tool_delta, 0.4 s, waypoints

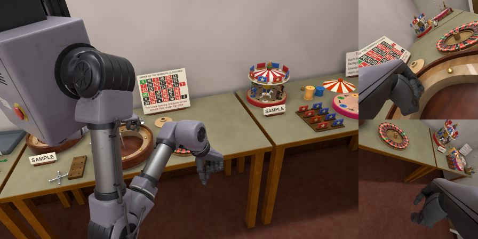R 28 649 563, -2 93 -38, 52 33 79, 10, tips 15 29 124, 22 64 126, 5 44 74, -11 40 66, -27 38 59. L -334 819 1115, 13 99 10, -76 16 -62, 0, tips 21 -44 80, 20 -48 125, 5 -43 74, -11 -40 67, -27 -38 59. Base. Camera 879, -6 57 82, 99 10 0

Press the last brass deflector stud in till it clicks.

R500499500 L497491484499500500500i500503499 B500500500
